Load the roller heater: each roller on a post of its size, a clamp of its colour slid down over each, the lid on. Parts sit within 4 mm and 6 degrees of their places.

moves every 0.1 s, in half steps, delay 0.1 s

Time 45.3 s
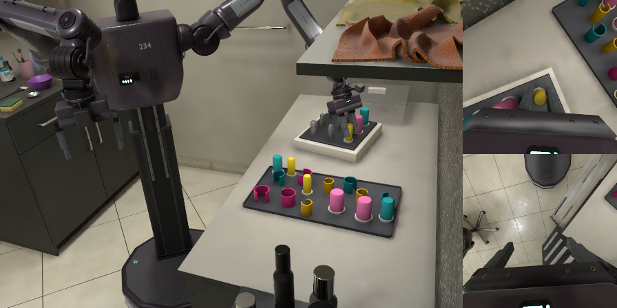C529 R409621469500600500597500525110e354544521 L589681577518592465411500454024e531557622

L500498500500500500512
hold
hold
hold
hold
hold
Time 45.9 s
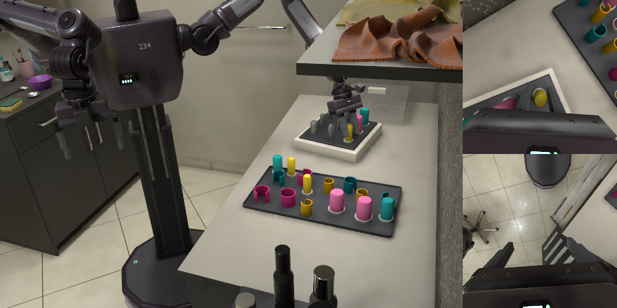C529 R410621469500600500597500525110e354544521 L589681577518592465411500454036e531558621

L494486504
L494466504
L496440500
L496416496
L488420474498504500517
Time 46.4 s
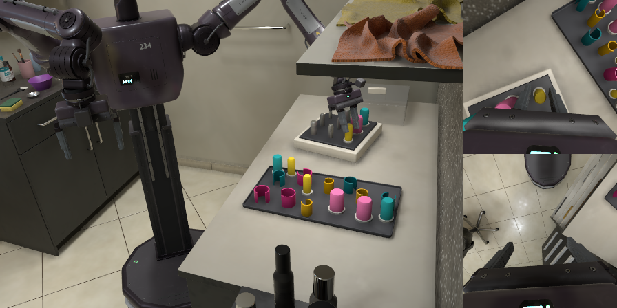C529 R410621469500600500597500525110e354544521 L589672577518592466411500454036e526549622

L476448440498508500500
L470474414498512500500
L468490404496512498500
L464498402496512498500
L462498404496512498500
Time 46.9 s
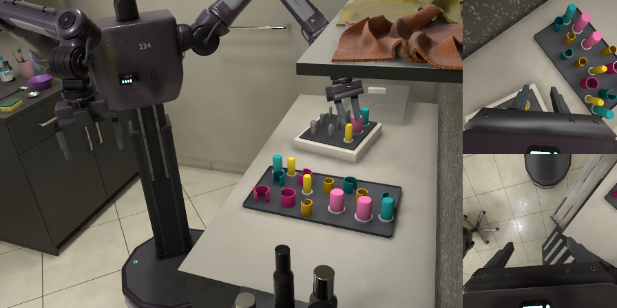C529 R410622469500600500597500525110e354544521 L582662557515591462407500462053e525547618

L462496406496512498500e518514464
L464496406496512500500e520516458
L464496404496512500500
L464498404496512498500
L464498404496512498500
